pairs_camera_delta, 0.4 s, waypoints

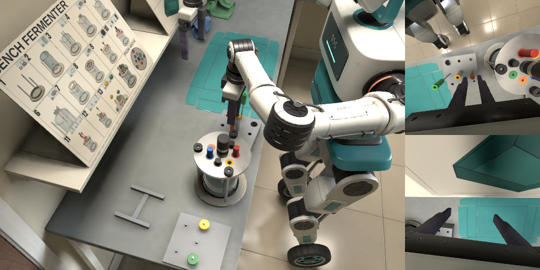R -33 -329 1226, -1 63 77, 41 -70 58, 128. L 99 -58 1079, -1 63 77, -40 71 -58, 29. Base. Camera 973, 0 -63 -77

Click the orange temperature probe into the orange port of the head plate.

R: position x=+0 y=+0 z=+0 | L: position x=+1 y=+21 z=+24 rotation rx=+0.1 ry=+0.5 rz=-0.4 | base forward=+0 left=+0 turn_left=+0.0
